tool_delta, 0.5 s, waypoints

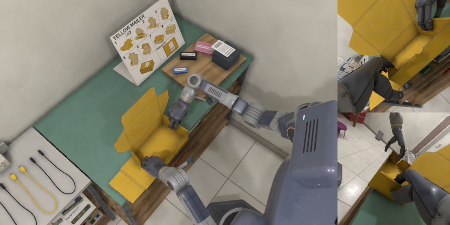R 37 1208 682, -16 97 -16, -58 -23 -78, 3, tips 15 45 121, 22 62 125, 5 63 124, -10 43 56, -22 42 51. L -53 1206 460, -10 99 10, 67 14 -73, 77, tips 15 -2 124, 21 -94 125, 4 -93 125, -12 -93 121, -28 -94 107. Base. Camera 2039, 0 85 53, 100 0 0

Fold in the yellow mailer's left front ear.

R504497512502503500497t506532480i499481493m500485493r500500500l500500500 L484504499500500500499t500501499i500500500m500501500r500500500l500500500 B500500500
